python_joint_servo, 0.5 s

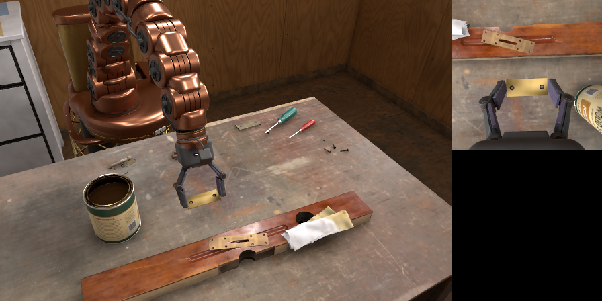R joints -6 12 -1 19 -3 15 12, 717 68 91, 41 -2 -91, -4 -100 0, 77. Torso joints 531. Camera 1262 -137 697, -70 33 -63, 43 91 1
arm.servo_j([-0.106, 0.204, -0.023, 0.328, -0.051, 0.265, 0.213])
arm.gripper.move(0.077)
torso.move(0.531)

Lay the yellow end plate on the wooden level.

arm.servo_j([-0.048, 0.291, 0.044, 0.212, -0.087, 0.326, 0.056])
arm.gripper.move(0.067)
